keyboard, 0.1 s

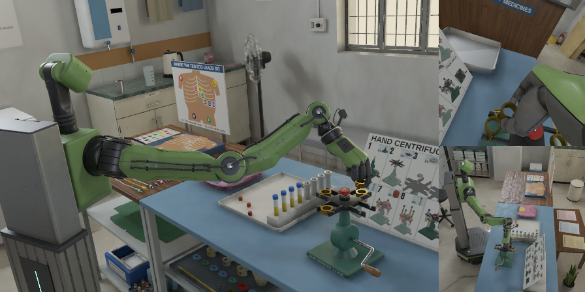R 346 555 1160, 23 97 11, 43 0 -90, 16, tips 15 25 124, 15 67 125, 7 44 63, -10 43 56. Base. Camera 791, -3 33 94, 100 10 0

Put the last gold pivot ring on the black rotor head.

> x16 B 0 0 -1.8
